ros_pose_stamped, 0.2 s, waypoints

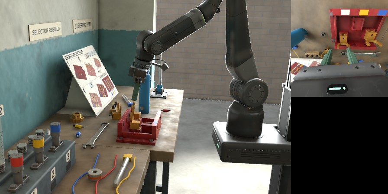R 518 58 132, 20 -5 -98, 0 100 -5, 46. Base. Camera 415 1327 477, 5 -96 -27, -100 -6 3
pose: {position: {x: 0.5175, y: 0.0575, z: 0.1318}, orientation: {x: -0.003, y: 0.994, z: -0.027, w: 0.103}}
gripper: {position: 0.0457}
base: {forward: 0.0000, left: 0.0000, turn_left: 0.000}

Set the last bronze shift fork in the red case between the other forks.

pose: {position: {x: 0.5587, y: 0.0348, z: 0.1447}, orientation: {x: -0.066, y: 0.997, z: -0.043, w: 0.006}}
